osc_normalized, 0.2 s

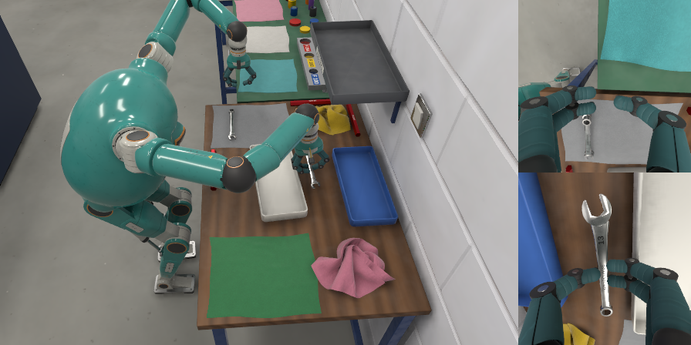R 607 -183 43, 13 -1 -99, -99 -1 -13, 7, tips 0 -14 130, 12 11 131, -12 10 131. L 392 281 68, 0 1 -100, 100 -2 0, 22, tips 0 20 130, 12 -19 131, -12 -19 131. Base. Camera 374 -1099 1045, 4 67 -74, 100 -8 -1

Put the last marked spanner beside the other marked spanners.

[-0.098, 0.065, 0.085, -0.003, -0.036, -0.001, 1.00, 0.000, 0.000, 0.000, 0.000, 0.000, 0.000, 0.000, 0.000, 0.000, 0.000, 0.000, 0.000, 0.000, 0.000, 0.000, 0.65, 0.000, 0.000, 0.000, 0.000, 0.000, 0.000, 0.000, 0.000, 0.000, 0.000, 0.000, 0.000]
